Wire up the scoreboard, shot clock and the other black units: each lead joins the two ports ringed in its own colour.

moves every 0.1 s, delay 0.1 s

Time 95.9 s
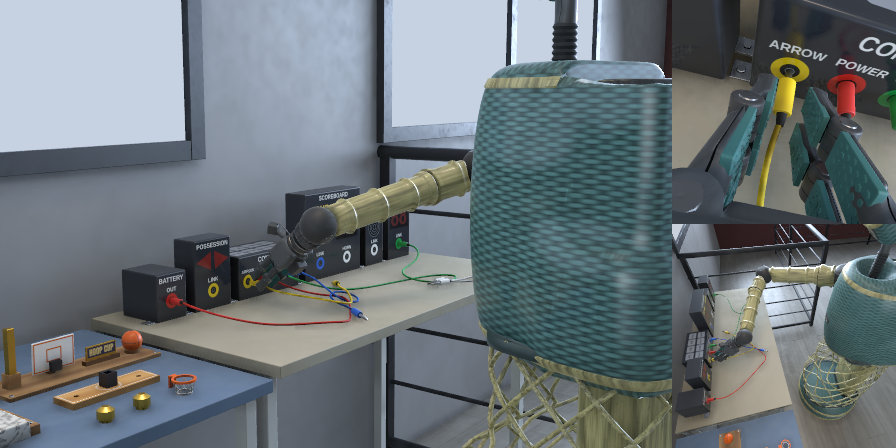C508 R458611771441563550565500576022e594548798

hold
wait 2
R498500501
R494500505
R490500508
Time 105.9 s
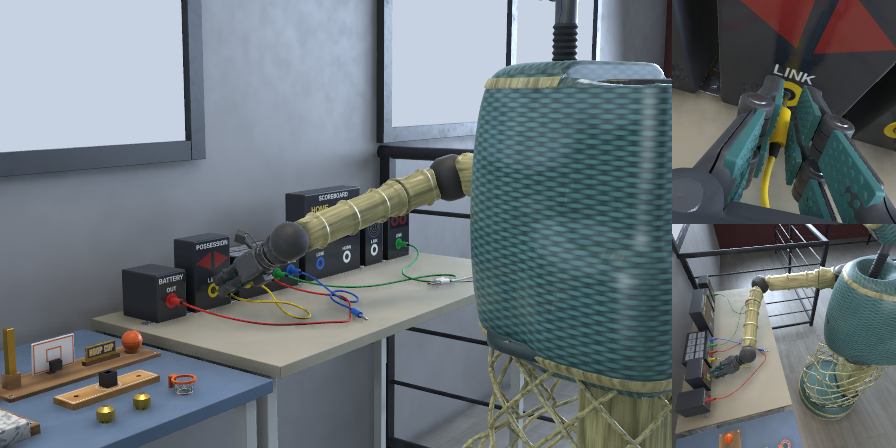C508 R437610750432552551560499580014e572552787

hold
R498500502
R499500501
hold
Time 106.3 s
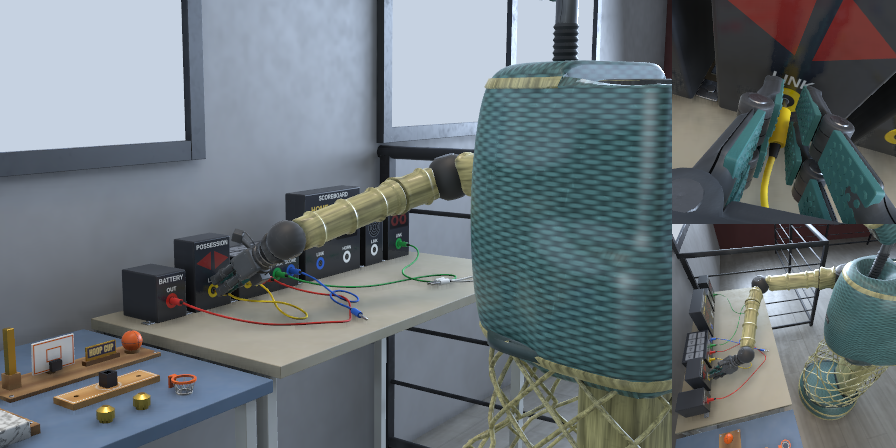C508 R435610751432553551560499580014e572552786

hold
R499500501500500501510
R499500501500500501509
R500500500
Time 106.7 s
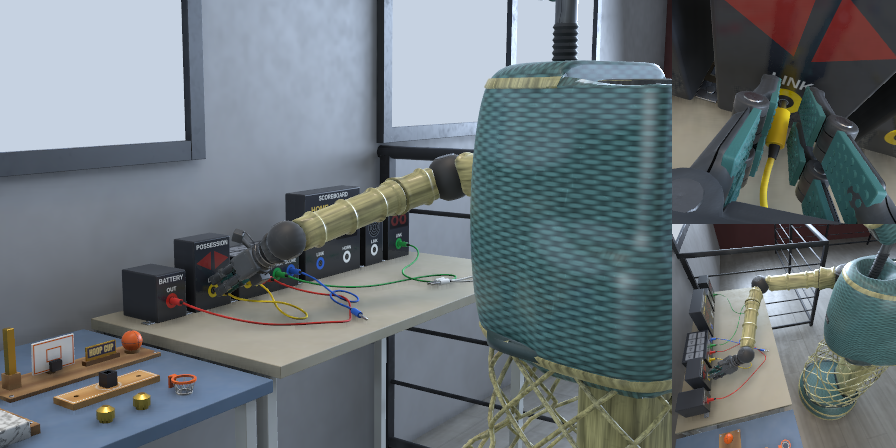C508 R435610752432552551560500580024e572552787

hold
R505501495
R514504488
R516505487
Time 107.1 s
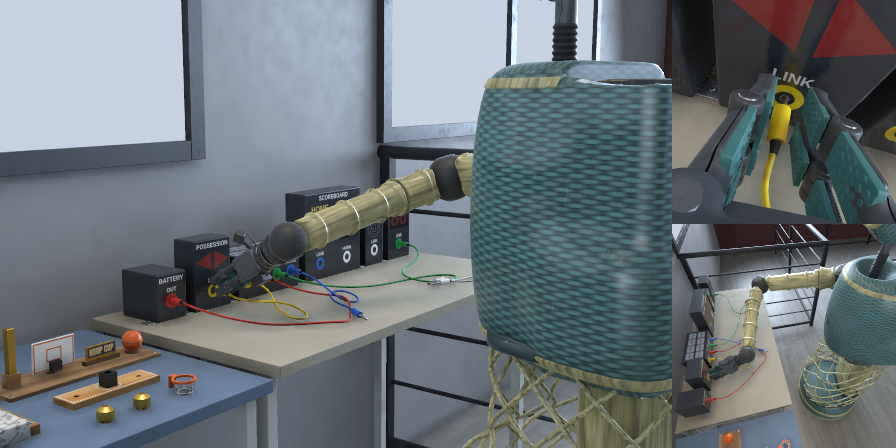C508 R437611750432552551560500580023e572552787

R508502494
hold
hold
R500500500500500500477
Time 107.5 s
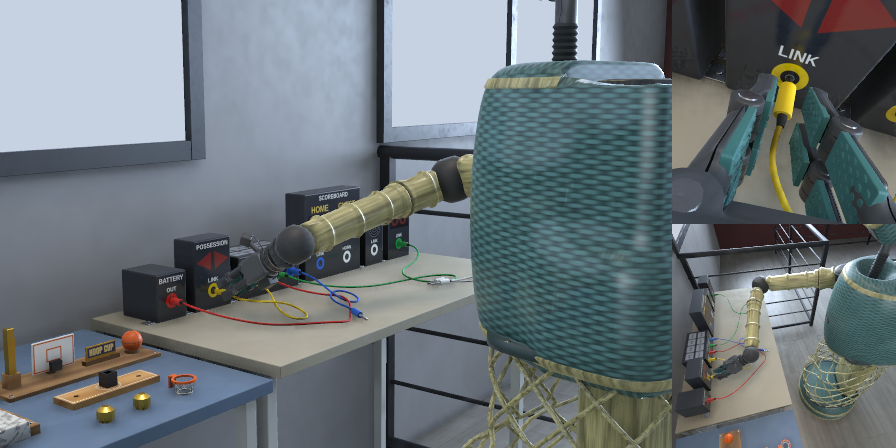C508 R440612748432552551560500580023e574553787

hold
hold
hold
R499500500
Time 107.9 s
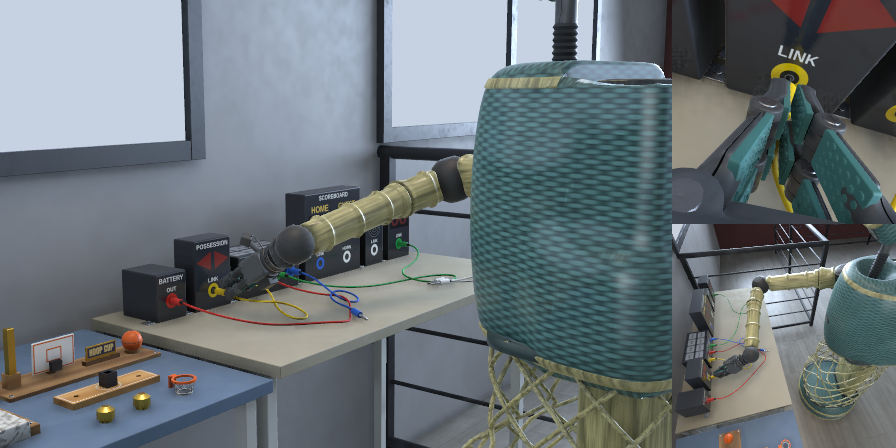C508 R440612748432552551560500580005e574553787

R495500503
R490500507
R487500510
R487500512
R488501511
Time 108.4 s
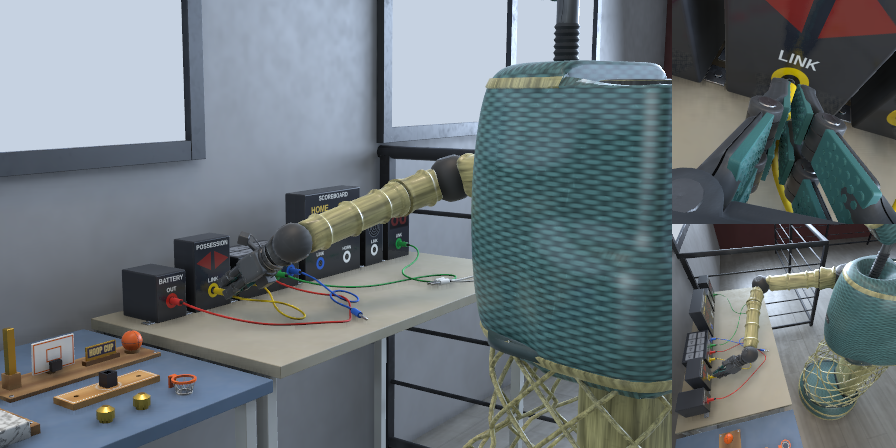C508 R438611749432553551560500580005e573552787

R488501510
R488501510
R489501510
R492501507
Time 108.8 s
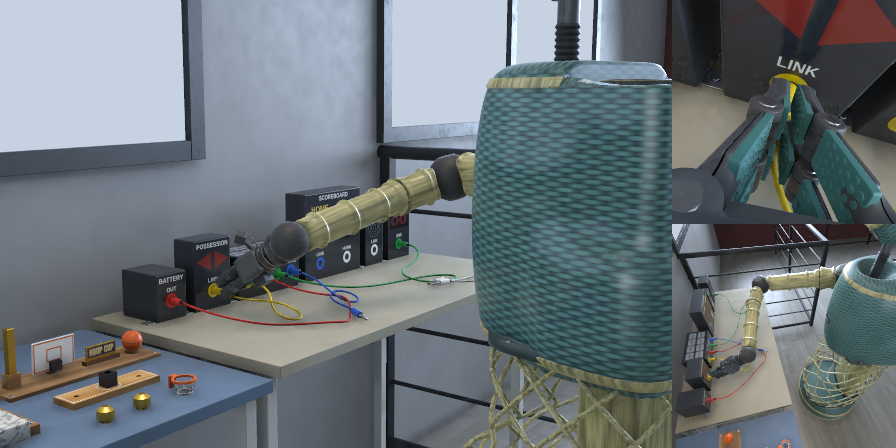C508 R437611749433554550560500580005e572552787

R496501504
R498501502
R500501500
R500501500
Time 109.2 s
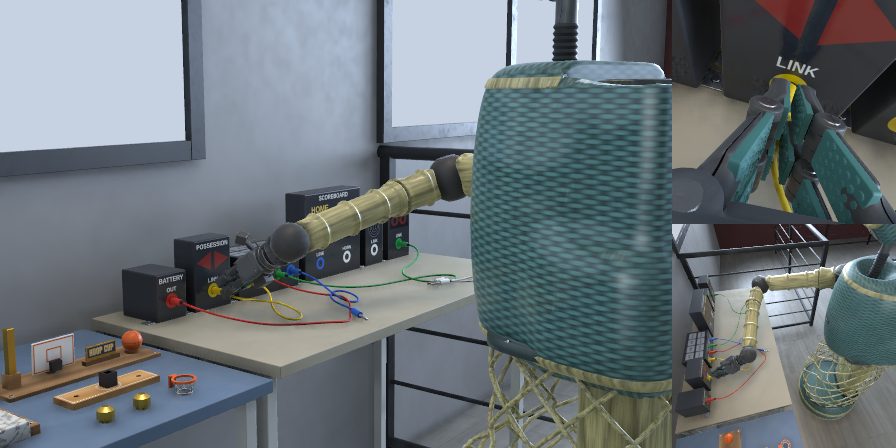C508 R438611749432553551560500580005e572552787

R500501500501500500522
hold
R499501501
R499500501
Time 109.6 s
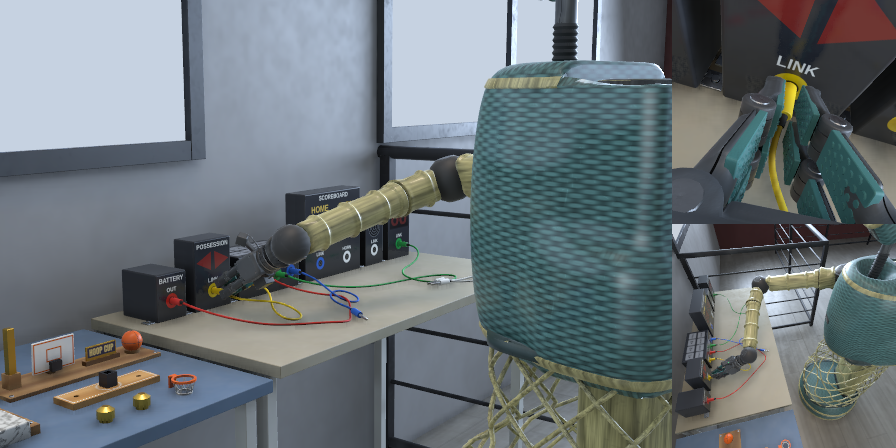C508 R438612749432552551560499580022e572553787

hold
hold
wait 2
R507487495498499498504
R513476491497497497500
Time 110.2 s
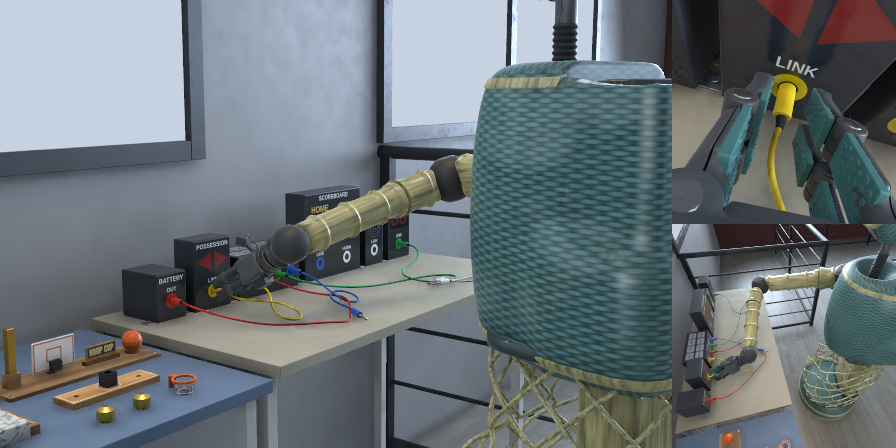C508 R437612750432552551560499580028e572553787

R515475492498491497500
R513483494498484497538
R513488497498481497500
R514490498498480498500
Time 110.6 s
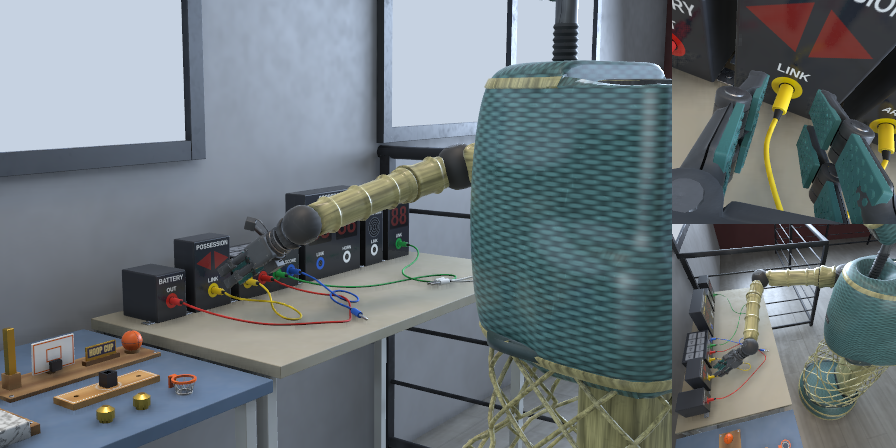C508 R443603747428557541549499587044e579544792

R515491498499480498500
R515491498499480497500e531480514
R515492498499480497500e529478512
R516492498499479497500e525471510
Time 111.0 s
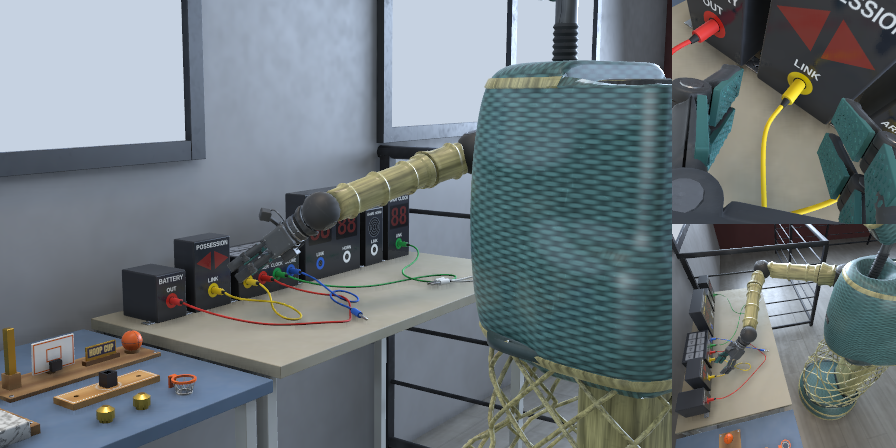C508 R449599746422560518522499598070e592536799

R516494499499479497500
R516494499499480497500
R517495498500480497500
R516495498500481497500
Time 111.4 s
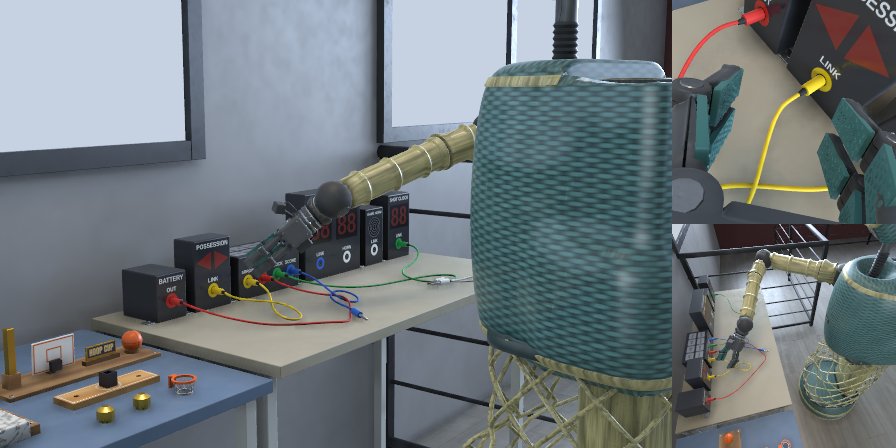C508 R456596745423563494493500600070e601523802

R513496499500485498500
R509497500500489498500e495458490
R507499500500492498500e494466490
R506499499500492498500e491468489
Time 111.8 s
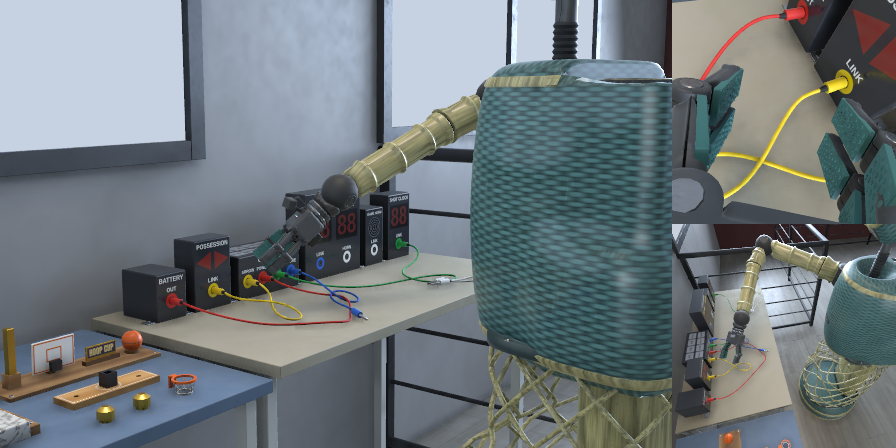C508 R462595745428565478470500596070e602503800

R506498498500492499500
R507498499501492499500
R508499499501491499500e517522511
R509500499500491499500e522540516
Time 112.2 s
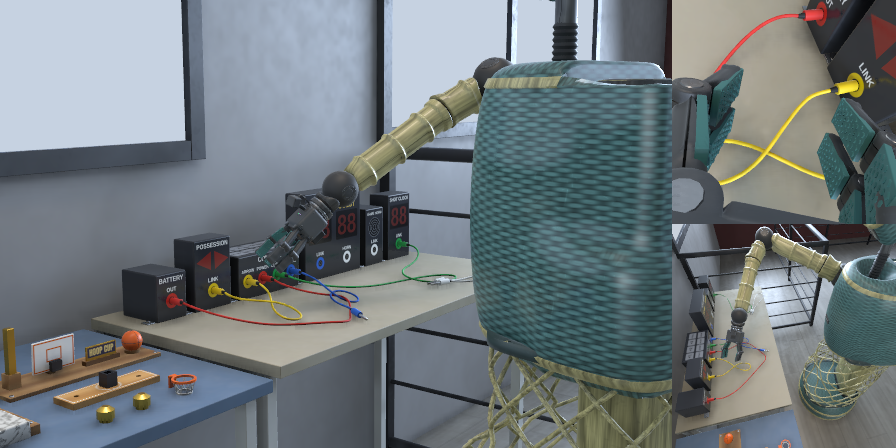C508 R465594745432567469458499591070e603497799

R509499499499490499500e522542515
R511498498500487500500e524547514
R515498498500483500500e526554513
R518499499500481500500
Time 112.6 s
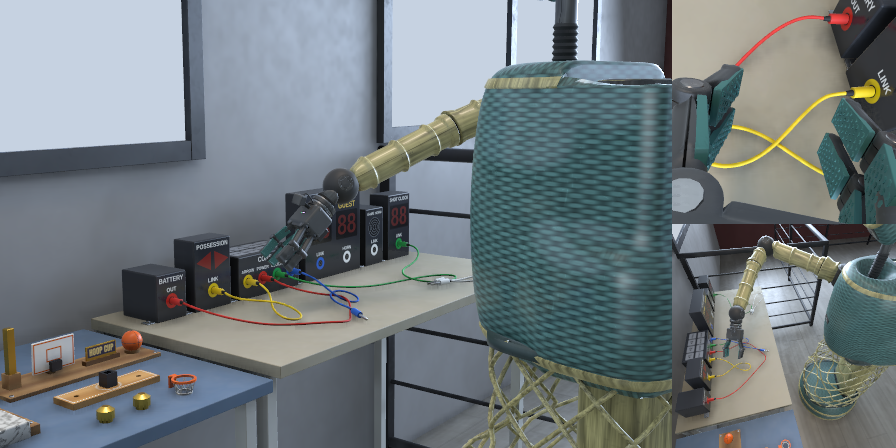C508 R469593744438567460446500584070e610511804

R519499499499480501500
R518500497499480501500
R518501497500480500500
R518501498500480500500
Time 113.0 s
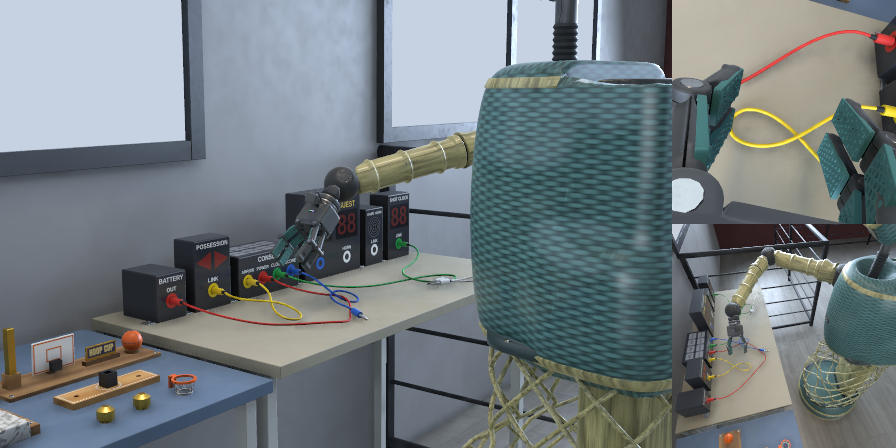C508 R477593744452567444424500565070e618529807

R518502498500480500500
R517503498500480500500
R517504497500480500500
R517504498500480499500
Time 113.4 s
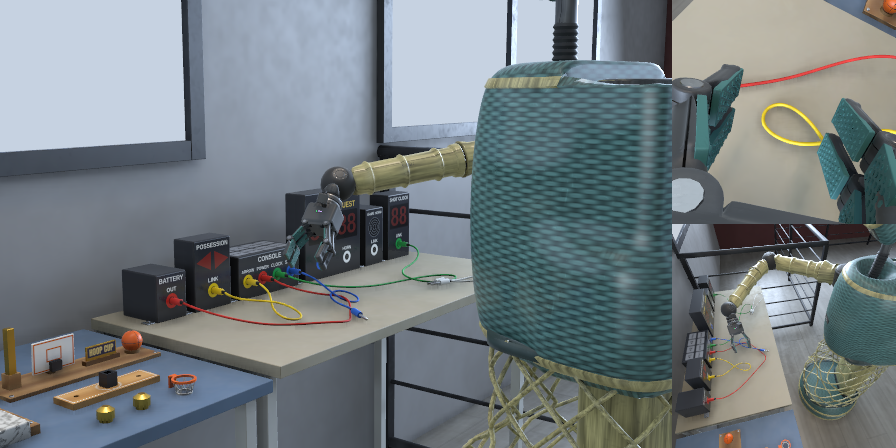C508 R485594744470567432408500540070e619536806

R518505498500480499500
R517505499500481500500
R517506498500481500500
R516507498501480499500
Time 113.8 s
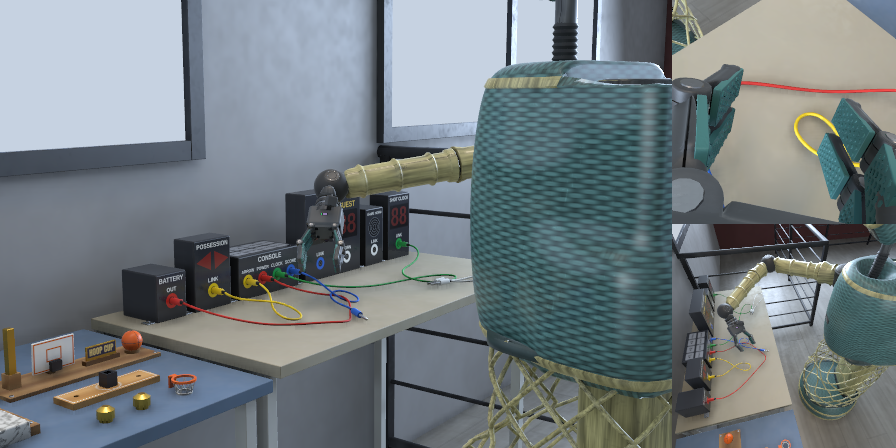C508 R493596743491567426401500512070e615540806

R516509498501480499500
R516509499501480500500
R516509498500480500500
R516510498500480499500
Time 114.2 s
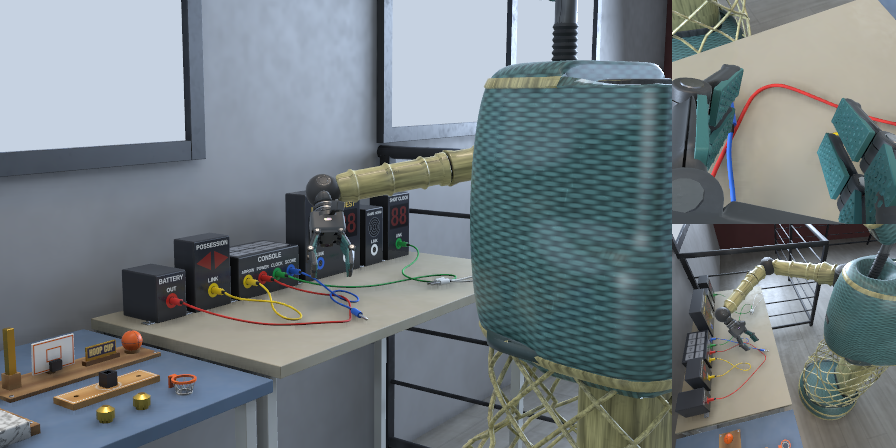C508 R500599743513567427401500483070e610541804

R515511499501480499500
R515510499501482500500
R515510499501485500500
R511507499500490500500
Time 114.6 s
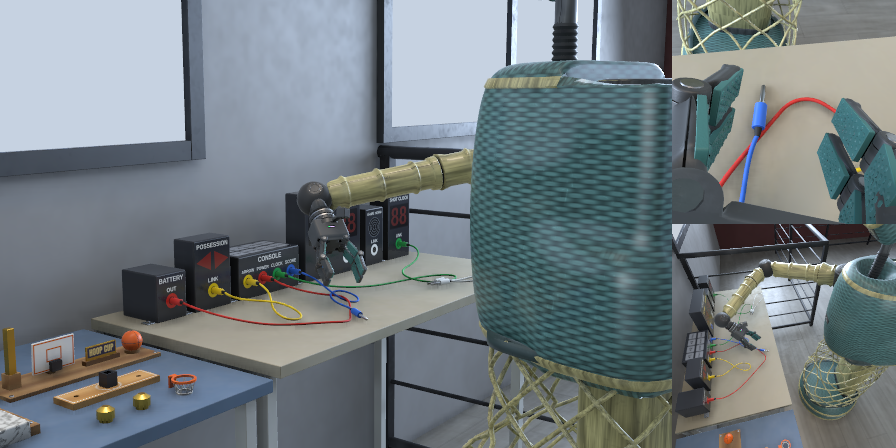C508 R507603743533567433410500456070e604543803

hold
hold
hold
hold
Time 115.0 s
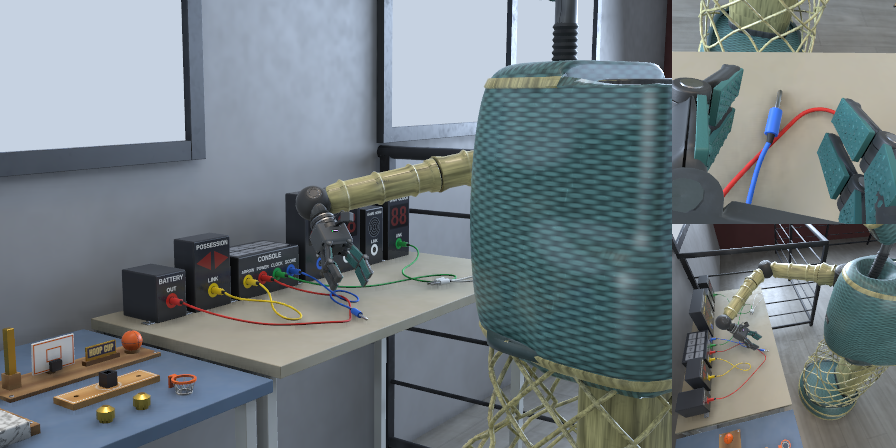C508 R510605742539567436415500448070e603543802

R503509495501499500460
R506517491501499500460
R507520491500500500460
R506519494500500500479
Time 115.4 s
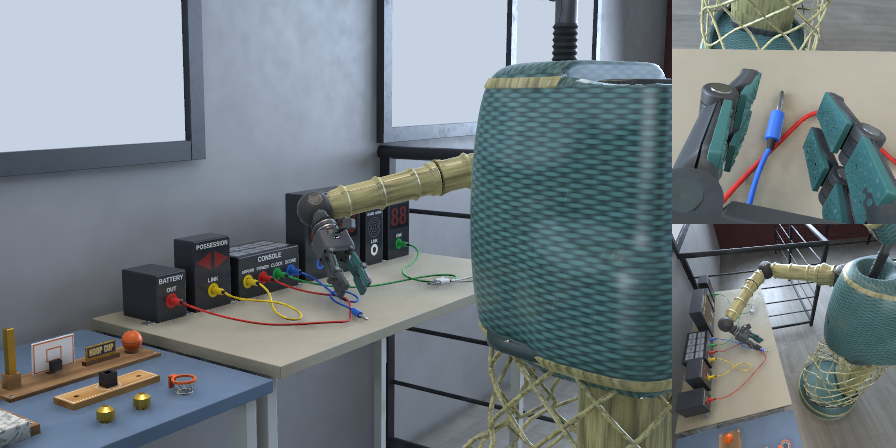C508 R512611740539567437415500447026e604546802

R504519495
R502517496
R500511498
R500505500
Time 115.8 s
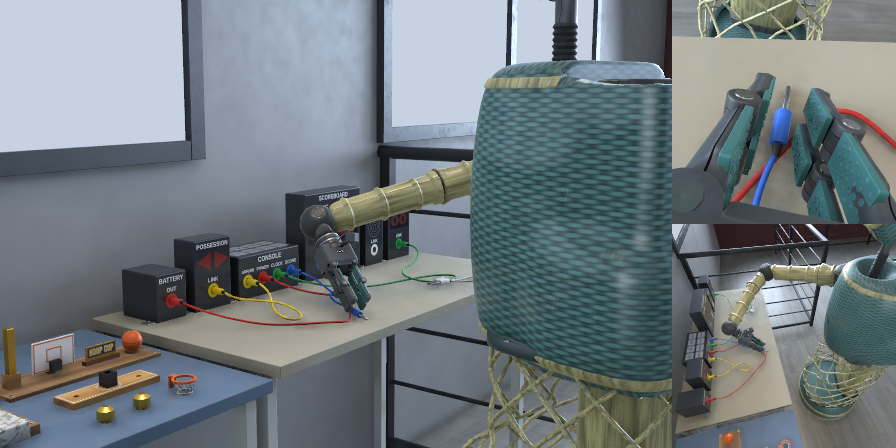C508 R513617738539567437415500447026e604549802

R500501500
hold
R500500500500500500474
hold
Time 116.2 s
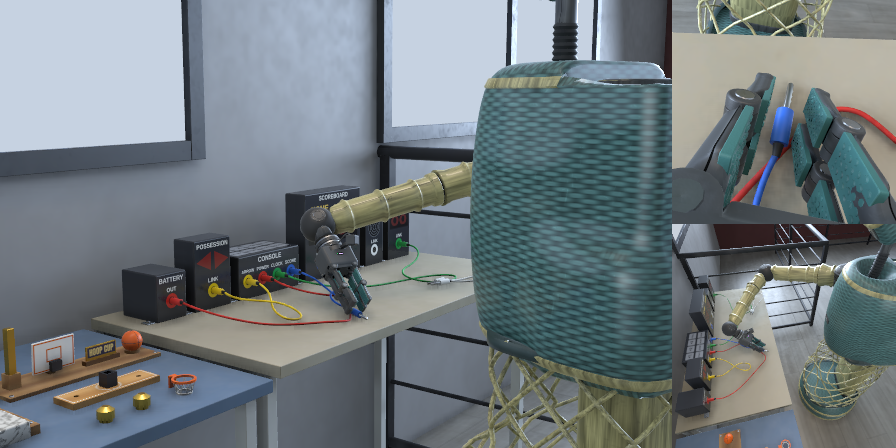C508 R513618738539567437415500447022e604549801

hold
hold
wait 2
R498490499500508500500
R496481499500515500500
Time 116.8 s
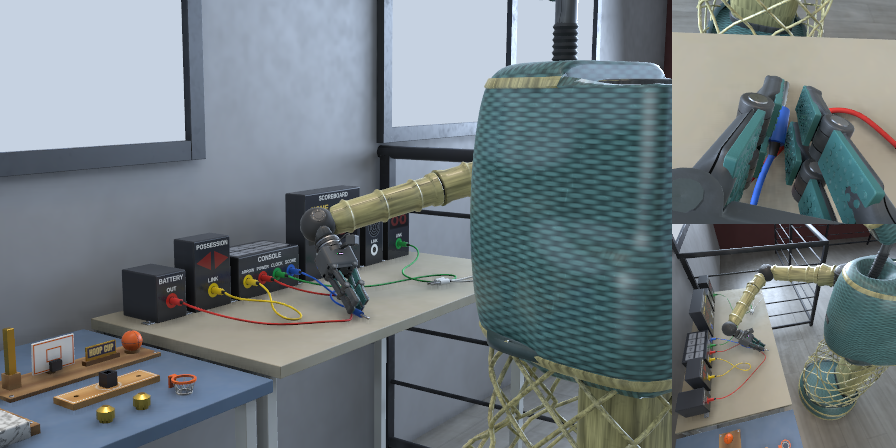C508 R513618738539567437415500447014e604549801

R493477502500518500500
R490479505500519500500
R486482509499519500500
R486486513500519500500
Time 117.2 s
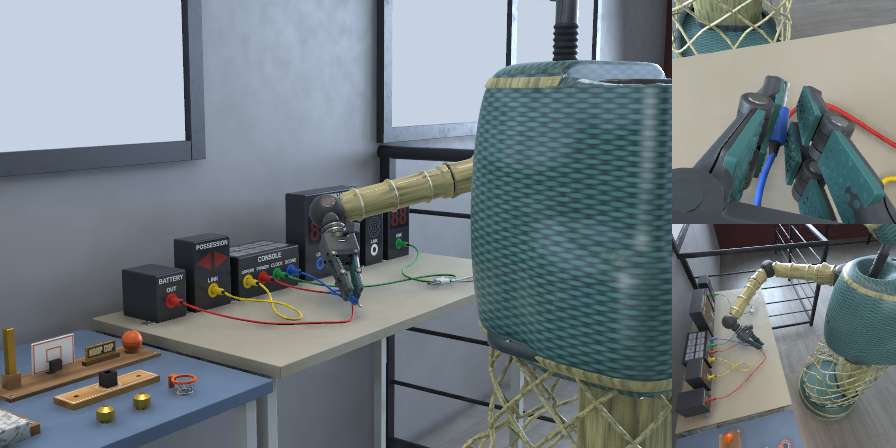C508 R510610739523567430405500469014e612546804

R486488516500520500500
R486489517500520500500
R487490517500519500500
R487491518500519500500
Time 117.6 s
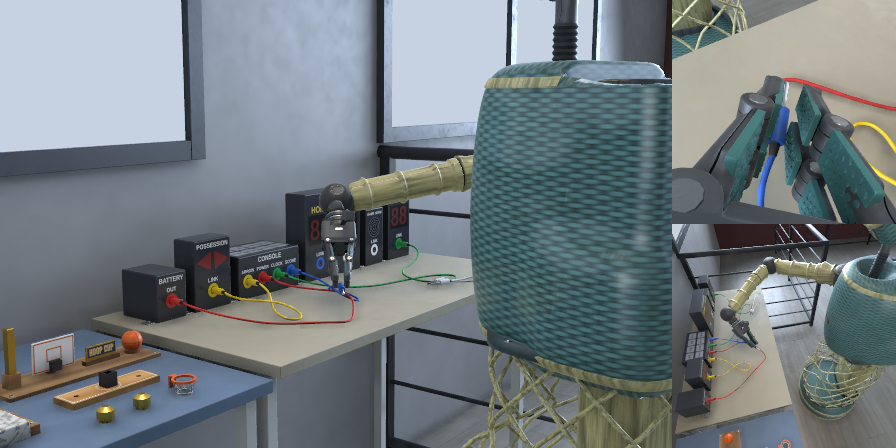C508 R504604745502567426400501498014e619543806

R488492520500519501500
R490492521500519501500
R492492521500519500500
R493492522500519500500
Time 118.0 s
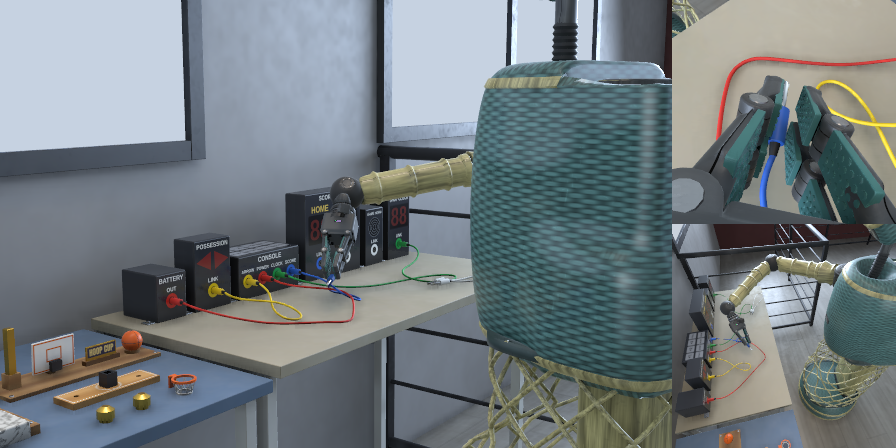C508 R498601754481567428403500526014e627542807

R494493522500519500500
R495494523500519500500
R496495524500519500500
R497495524501519500500
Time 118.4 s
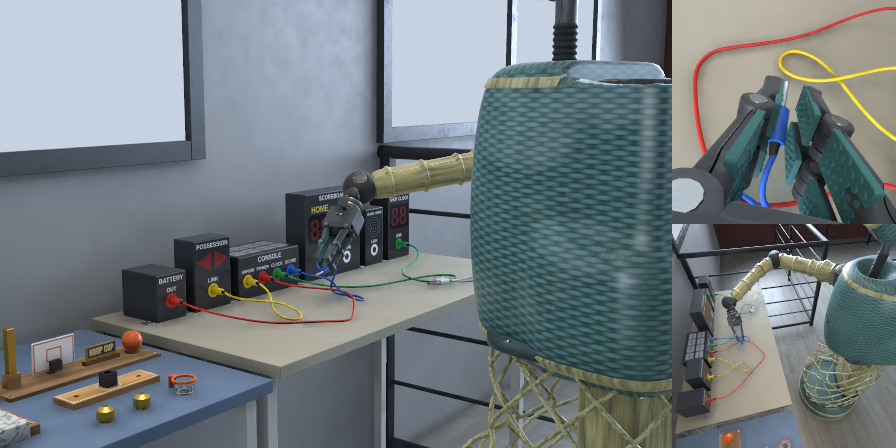C508 R496598763462567436414501552014e635538808

R498495523501519500500
R499495523500519500500
R500496524500519501500
R501497525501519500500
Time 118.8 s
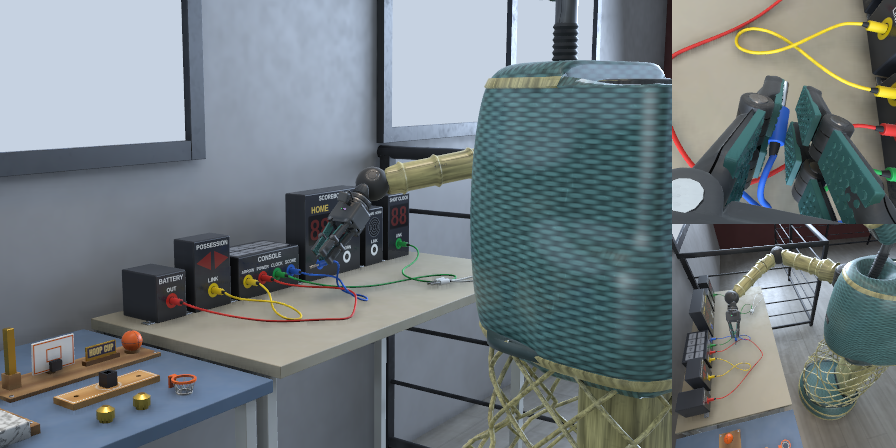C508 R494596774445567449432501574014e643534808

R502497524501519500500
R502497523500519500500
R503499523500518500500
R504500524501518500500
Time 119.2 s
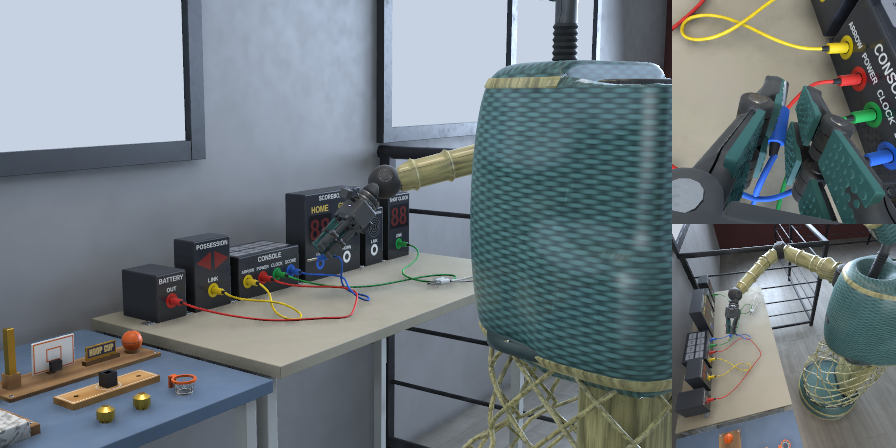C508 R495594784433566467456500590014e650527808

R506501524501519500500
R507501523500519499500
R507502521500518499500
R508503520501517499500e503484498
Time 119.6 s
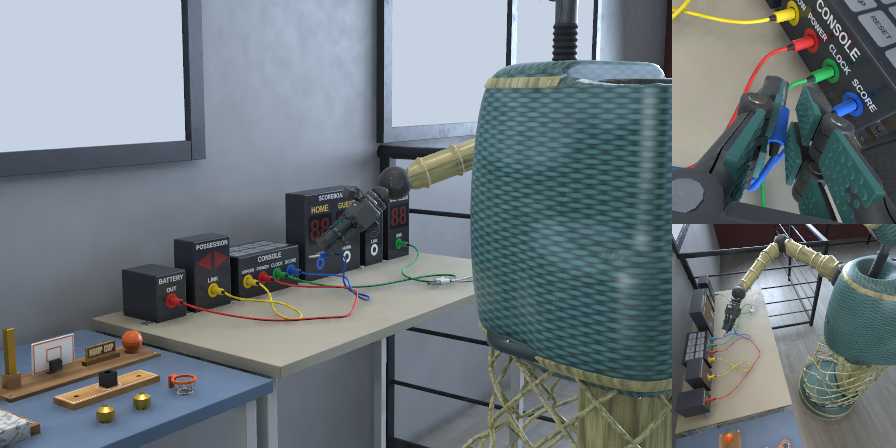C508 R497595795426566486482500598014e652515807

R509504520500517499500
R510505521500519500500
R510506522500519500500
R510507522501519500500
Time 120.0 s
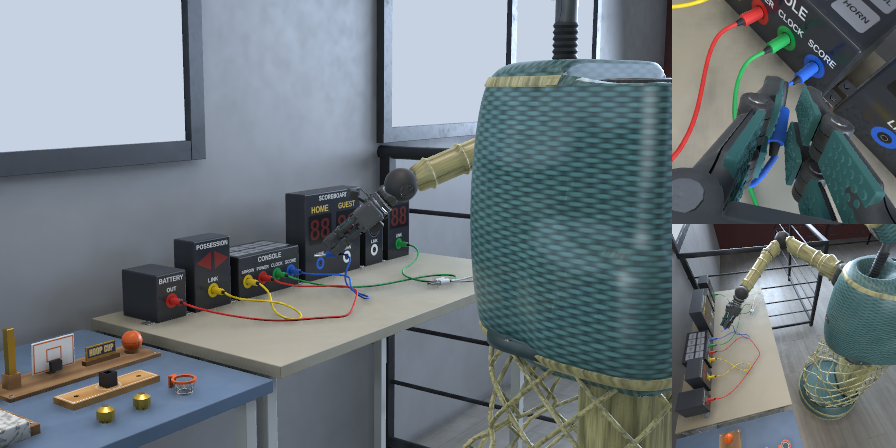C508 R501597804426567506508500600014e655514807

R509507521501520500500
R509507521501520501500
R509509521500519501500
R508511520500519500500
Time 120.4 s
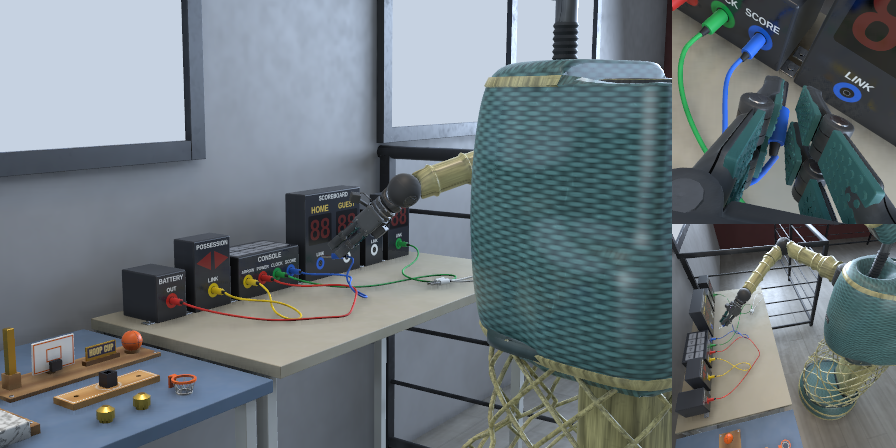C508 R504600813430566527536500593014e659525807

R507511519501517500500
R506512518501515500500
R504509512501510500500
hold
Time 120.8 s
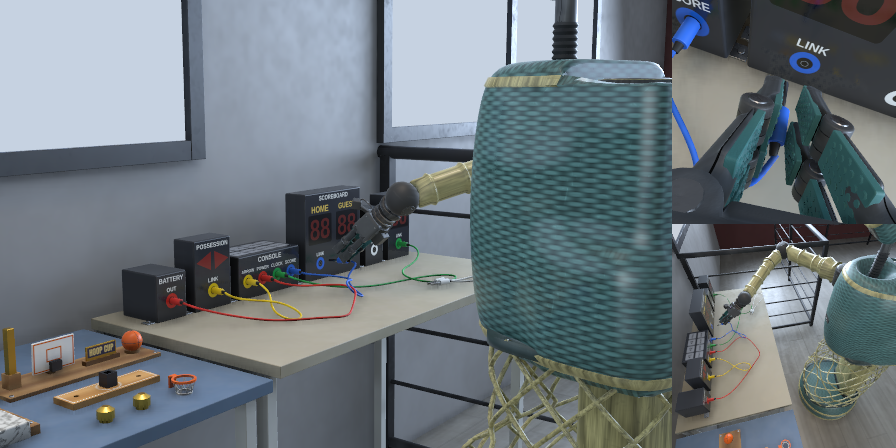C508 R508605822439566544558500581014e657531807

hold
hold
hold
R500500500
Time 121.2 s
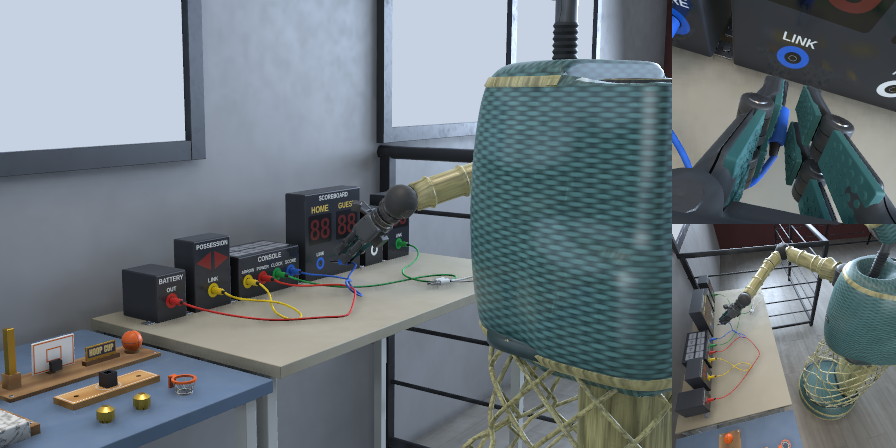C508 R508606823440565546561500579014e656532808

R499501501
R495505505502501502500
R490509508504502504500
R487508510504502504500
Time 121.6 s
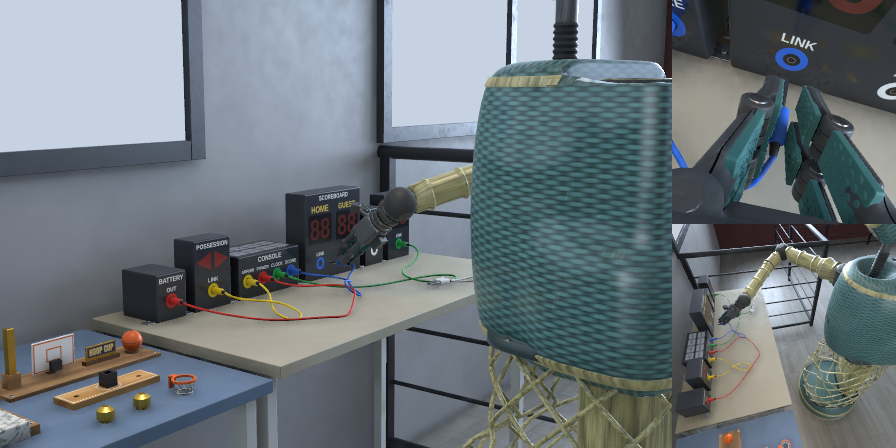C508 R506608825439563549562499578014e654535808

R488505511502501503500e492514500
R490502509e493509500
R492501507501500501500e493501501
R491499506e492500501
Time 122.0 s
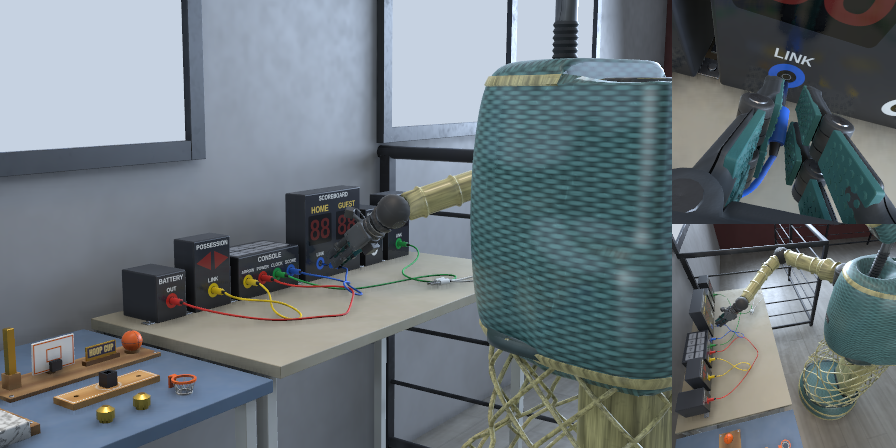C508 R502609828438560550563500578014e652538808

R490499507
R490499508
R491500507
R492500506
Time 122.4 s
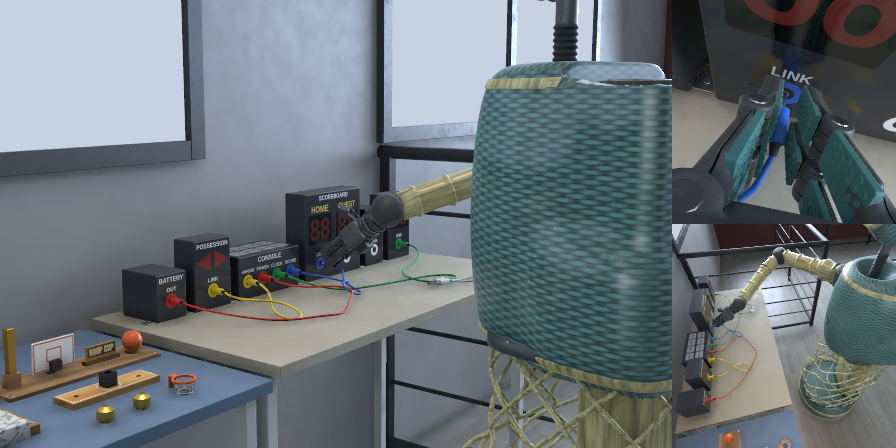C508 R498609831438560550563500578014e648538808

hold
R498500502
R500500501
hold
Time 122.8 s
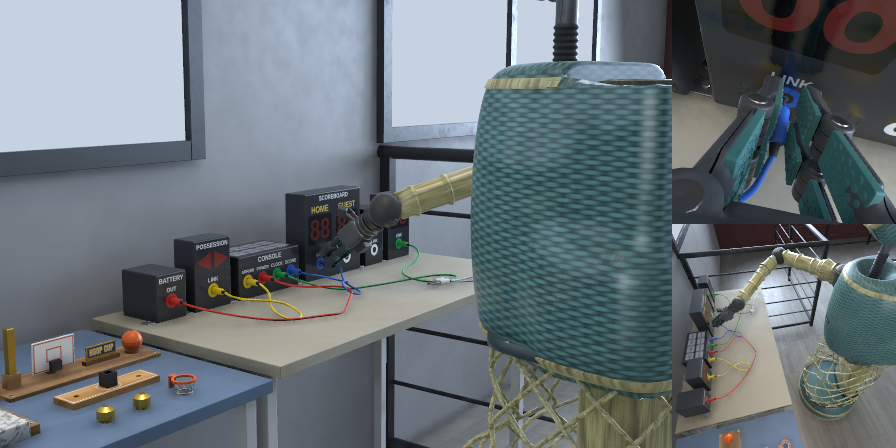C508 R497609831438561550563500578014e647537808

hold
R499500501501500500510
R499500501501500500509
R499500500
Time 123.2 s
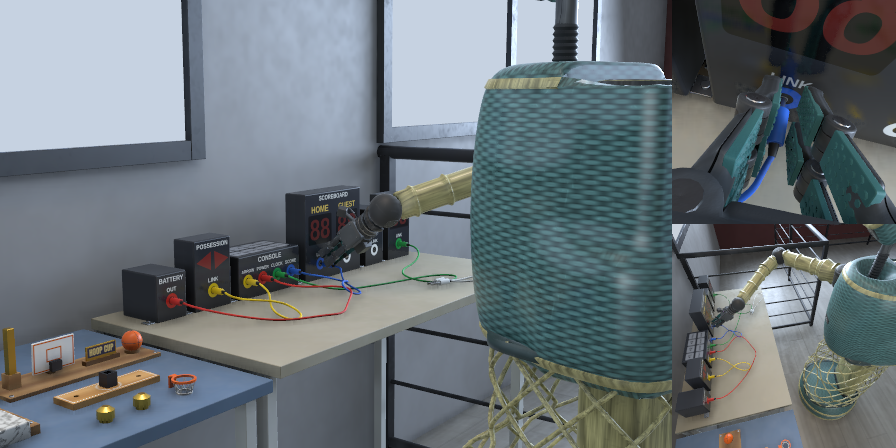C508 R497609832438560551563499578023e647537808

hold
R503500496
R511504490
R515507486
